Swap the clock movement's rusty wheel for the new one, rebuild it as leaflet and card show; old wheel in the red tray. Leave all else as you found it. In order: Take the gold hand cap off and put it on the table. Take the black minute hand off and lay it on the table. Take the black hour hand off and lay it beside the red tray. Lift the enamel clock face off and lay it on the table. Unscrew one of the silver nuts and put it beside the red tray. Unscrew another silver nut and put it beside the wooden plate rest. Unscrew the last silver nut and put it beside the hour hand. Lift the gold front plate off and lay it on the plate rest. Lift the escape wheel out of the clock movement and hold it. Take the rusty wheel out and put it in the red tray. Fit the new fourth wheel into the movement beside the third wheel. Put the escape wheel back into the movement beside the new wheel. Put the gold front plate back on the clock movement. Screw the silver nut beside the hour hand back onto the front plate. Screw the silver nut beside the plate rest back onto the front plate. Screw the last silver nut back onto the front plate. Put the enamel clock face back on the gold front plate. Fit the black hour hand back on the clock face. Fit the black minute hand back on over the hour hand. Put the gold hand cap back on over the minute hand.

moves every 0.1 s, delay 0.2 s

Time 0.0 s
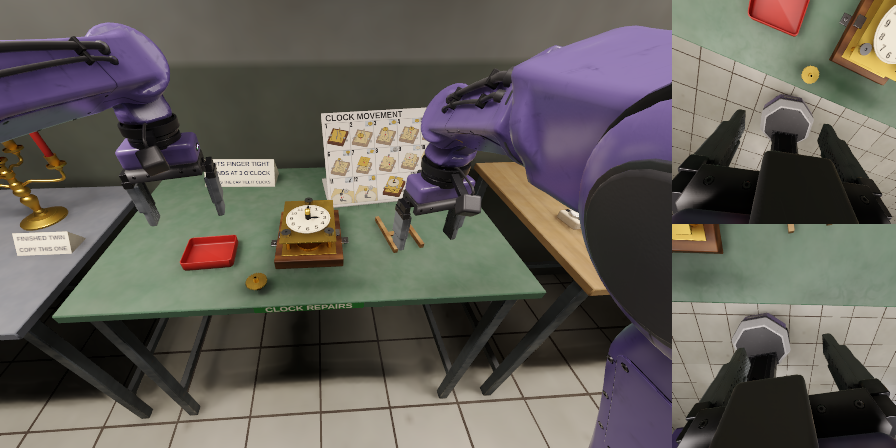C540 R542588345500600500596500527094e534510264 L438573343500600500596500527094e435518259 E485540

hold
E510506
E531520
E554535
E562541
E549532
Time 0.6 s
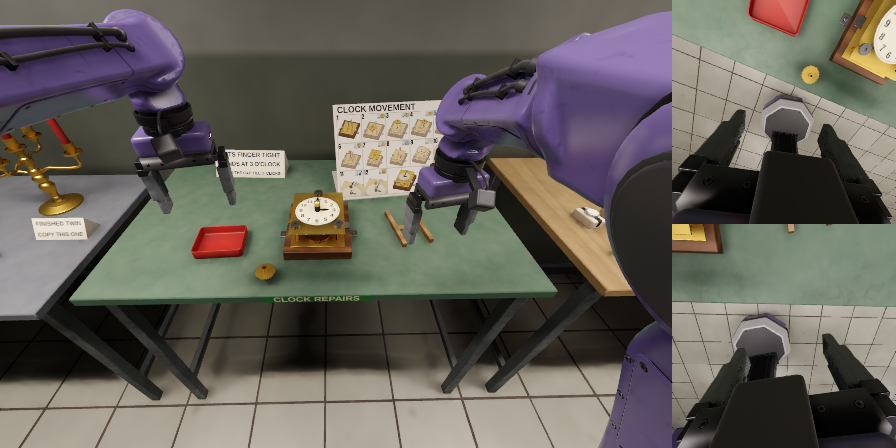C543 R553587341500600500599500517094e537509262 L450571349500600500599500517094e439516266 E490544

hold
hold
hold
hold
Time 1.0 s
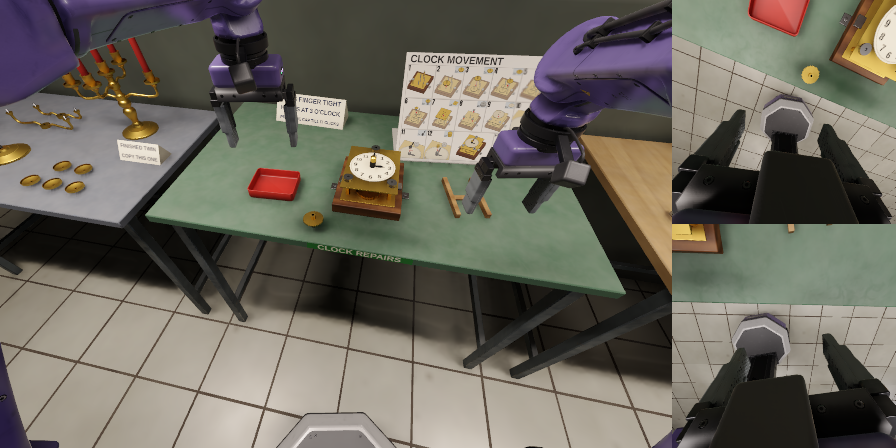C550 R571585332500600500600500501094e542507256 L470569357500600500600500501094e445514277 E500550

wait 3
R500497500 L500497500
R500492500e500492500 L500492500e500492500
R500484500e500484500 L500484500e500484500
R500476500e500476500 L500476500e500476500
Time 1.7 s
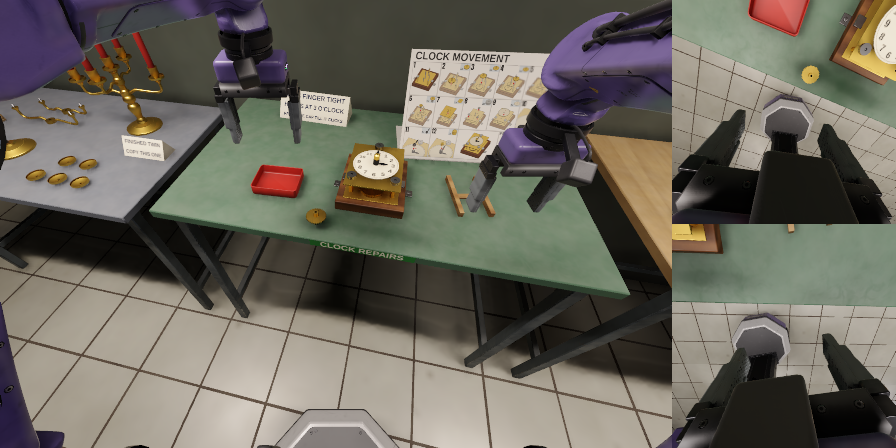C550 R571584332500600500600500500094e542507256 L471569358500600500600500500094e446514277 E500550

R500470499e500473499 L500470499e500473500
R500467499e501472498 L500467500e500472500
R500468500e501472499 L500468500e500472500
R500470500e501472500 L500470500e500472500
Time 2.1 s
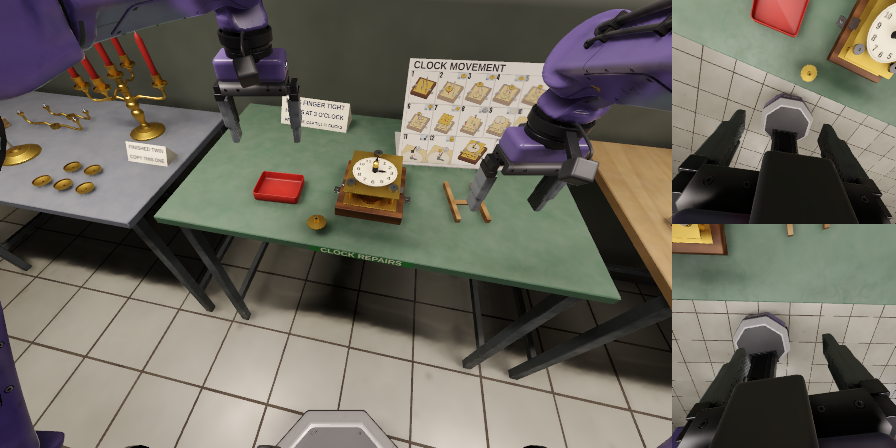C550 R571584332500600500600500500094e542507256 L471568358500600500600500500094e446514277 E500550

R500472500e500472500 L500472500e500472500
R500472500e500472500 L500472500e500472500
R500472500e500472500 L500472500e500472500
R500472500e500472500 L500473500e500472500
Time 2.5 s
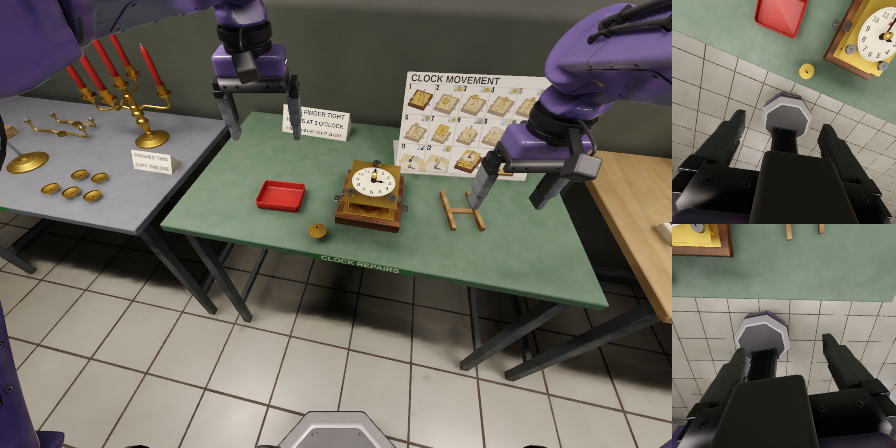C550 R571583332500600500600500500094e542507256 L471568358500600500600500500094e446514277 E500550

R500472500e500472500 L500472500e500472500
R500473500e500472500 L500472500e500472500
R500473500e500472500 L500472500e500472500
R500472500e500472500 L500472499e500472500
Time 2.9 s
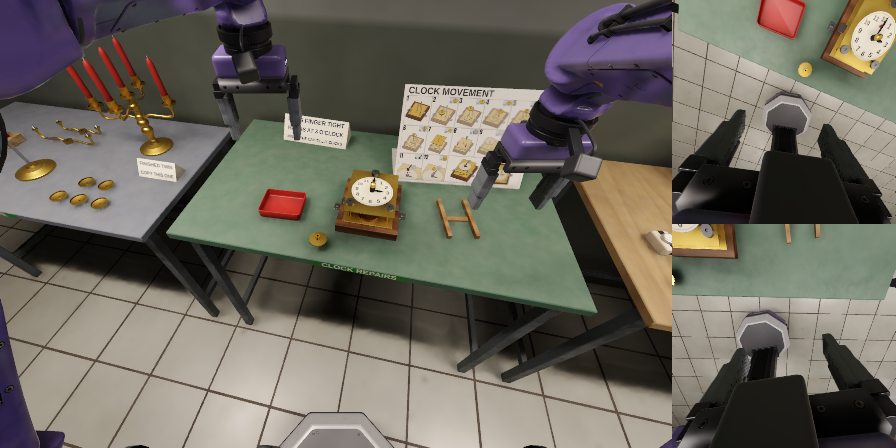C550 R571583332500600500600500500094e542507256 L471568358500600500600500500094e446514278 E500550

R500475500e499473501 L500475499e500472500
R500480500e499474502 L500480499e500473500
R500488499e499482502 L500488500e500481500
hold
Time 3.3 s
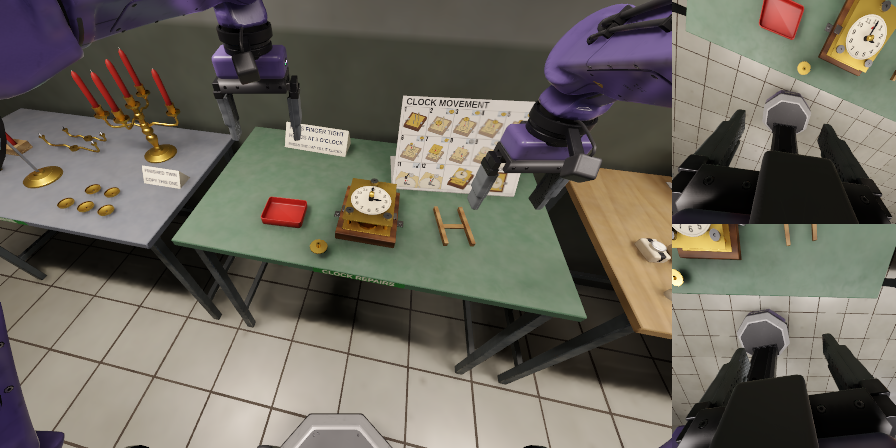C550 R571584332500600500600500500094e542507256 L471568358500600500600500500094e446514278 E500550

hold
hold
hold
hold
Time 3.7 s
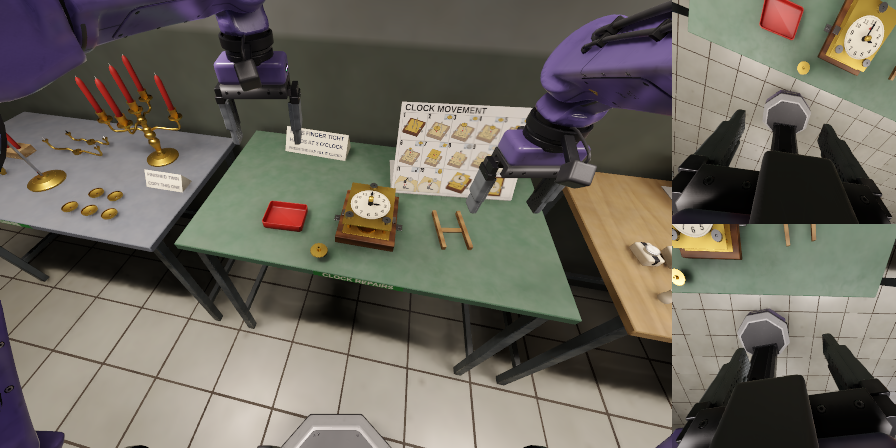C550 R571585332500600500600500500094e542507256 L471570358500600500600500500094e446514277 E500550

R500499500 B507500500
B521500501
B537500502
B548500503
B552500503
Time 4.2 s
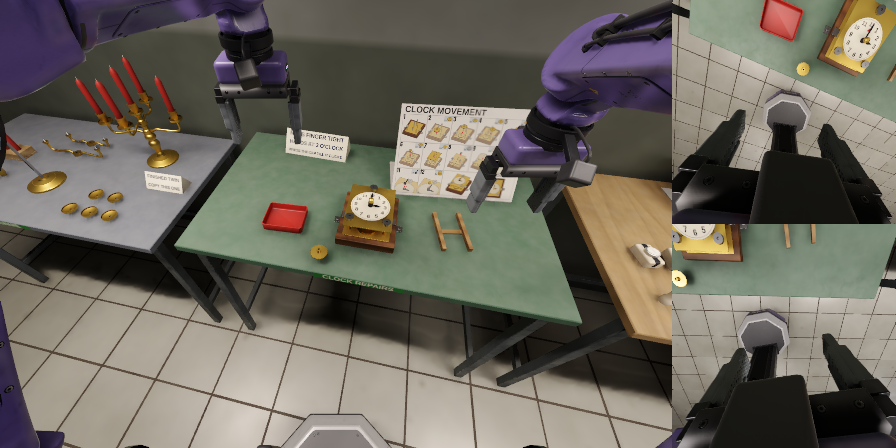C549 R571584333500600501600500500094e542507261 L471569358500600501600500500094e445514283 E500550

B547500503
B535500503
B519500501
B511500495
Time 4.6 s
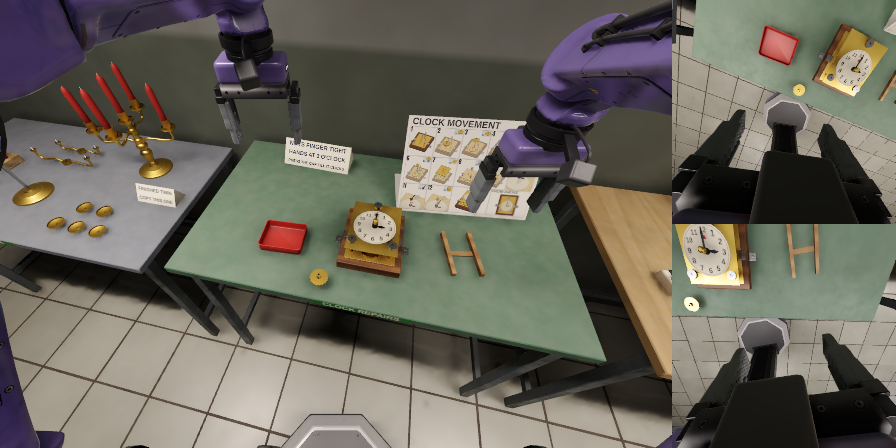C550 R571586331500600499600500500094e542507255 L471570357500600499600500500094e446514276 E500550

B518500484
B534499472
L502504509 B547499463
R502506513 B552498459
